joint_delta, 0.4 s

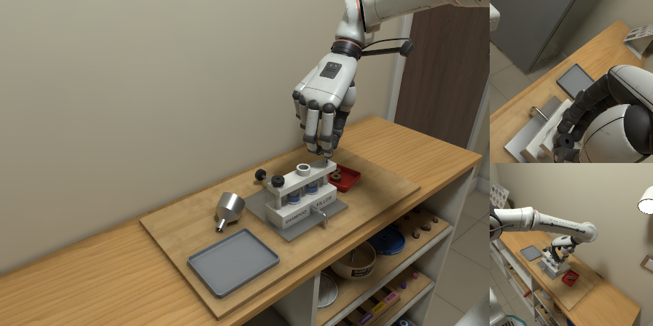R joints 20 23 86 -6 113 -165, 557 -65 166, 1 1 -100, -23 97 1, 17, tips 21 44 176, 33 82 178, 9 83 177, -14 61 80, -31 59 72. Torso joints 504. Base. Camera 63 507 577, 70 -49 -52, -59 -81 -4

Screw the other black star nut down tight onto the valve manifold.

R503501511509489496485t501512497i499493498m500495498r500500500l501500501 B500500500
